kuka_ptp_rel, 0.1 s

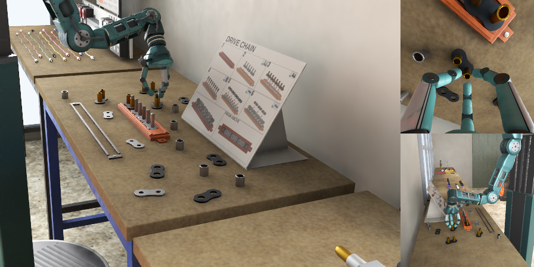R joints 19 17 88 -41 -105 -96, 423 -192 44, 0 0 -100, 41 91 0, 26, tips 0 -22 153, 18 10 153, -19 11 153. Torso joints 743. Base. Camera -909 -1297 551, 77 53 -35, 58 -81 4

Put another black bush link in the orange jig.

PTP_REL {A1 -0.24, A2 -0.36, A3 -0.15, A4 -0.15, A5 0.42, A6 1.26}
GRIP(15.7)
SET_thumb({thumb_x 0.0, thumb_y 1.8, thumb_z 0.0})
SET_index({index_x -1.6, index_y -0.9, index_z 0.0})
SET_middle({middle_x 1.5, middle_y -0.9, middle_z 0.0})
